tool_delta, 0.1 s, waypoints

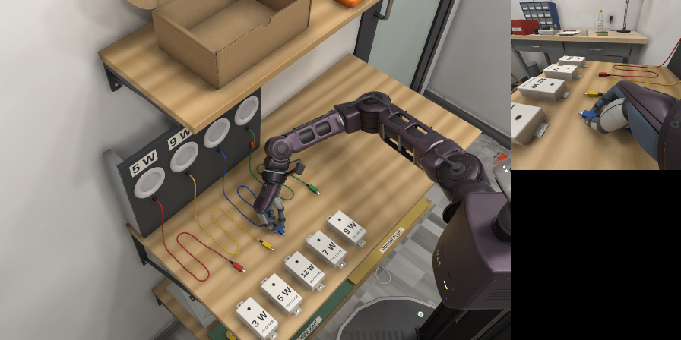R 66 1121 645, 40 76 -51, -79 0 -62, 1, tips 14 30 104, 14 49 106, 5 37 58, -8 34 52, -17 33 47. Base. Camera 1132, 1 81 59, 100 -1 0

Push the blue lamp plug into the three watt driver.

R509501490500500501499t501520492i503480491m500500497r500500498l500500498 B500499500
